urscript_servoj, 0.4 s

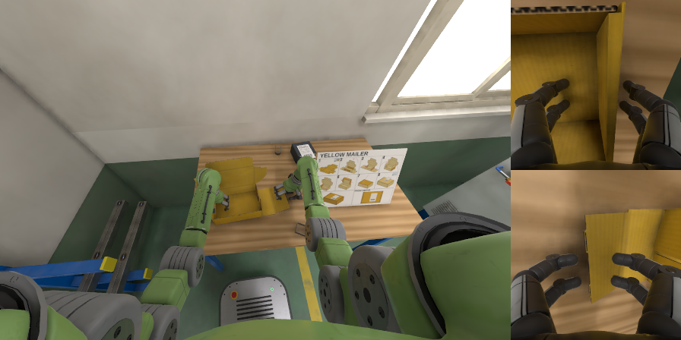R joints 11 2 43 41 53 -112 -69, 516 -212 21, -3 30 -95, -6 95 30, 43, tips 19 -30 131, 18 29 131, -18 29 131, -18 -29 131. L joints -9 -3 41 54 33 -113 -44, 503 142 21, 1 7 -100, 0 100 7, 78, tips 18 47 147, 18 -47 147, -18 -50 147, -18 47 147. Torso joints 809. Base. Head -7 53. Camera 101 -10 828, 60 -7 -80, -12 -99 0
servoj([0.1987, 0.0407, 0.7483, 0.7235, 0.9330, -1.9581, -1.1978]) # right
rq_move(168) # right
set_thumb([0.019, -0.030, 0.131]) # right
set_index([0.018, 0.029, 0.131]) # right
set_middle([-0.018, 0.029, 0.131]) # right
set_ring([-0.018, -0.029, 0.131]) # right
servoj([-0.1658, -0.0496, 0.7078, 0.9479, 0.5818, -1.9710, -0.7600]) # left
rq_move(97) # left
set_thumb([0.018, 0.047, 0.147]) # left
set_index([0.018, -0.047, 0.147]) # left
set_middle([-0.018, -0.050, 0.147]) # left
set_ring([-0.018, 0.047, 0.147]) # left
set_torso([0.809])
set_base([0.000, 0.000, 0.0000])
set_head([-0.1242, 0.9209])

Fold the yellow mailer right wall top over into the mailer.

servoj([0.1077, 0.0534, 0.7152, 0.7073, 0.9372, -1.8736, -1.1686]) # right
rq_move(167) # right
set_index([0.018, 0.030, 0.131]) # right
set_middle([-0.018, 0.030, 0.131]) # right
set_ring([-0.018, -0.030, 0.131]) # right
servoj([-0.1915, -0.0239, 0.6683, 0.9186, 0.5202, -1.9335, -0.7365]) # left
rq_move(75) # left
set_index([0.018, -0.058, 0.147]) # left
set_middle([-0.018, -0.052, 0.148]) # left
set_torso([0.807])
set_head([-0.1232, 0.9208])
